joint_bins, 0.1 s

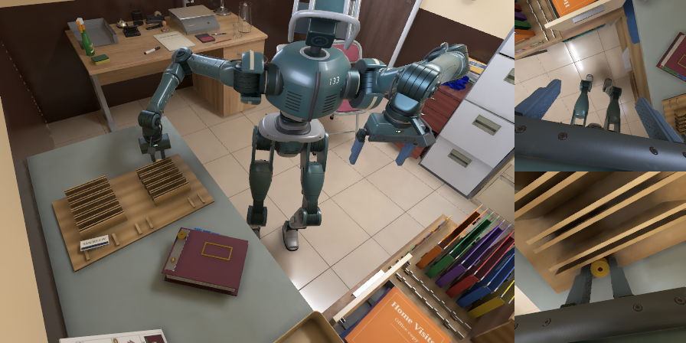R joints 100 131 -120 110 -104 72 -38, 128 -574 25, 0 0 -100, 36 -93 0, 25. L joints 132 15 -112 68 -49 98 -133, 492 86 420, 0 0 -100, 0 -100 0, 110. Torso joints 399. Base. Camera 986 -265 889, -68 8 -73, 4 100 8

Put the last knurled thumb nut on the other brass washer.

126 129 133 130 130 131 128 1 128 128 128 128 128 128 128 255 128 128 128 128
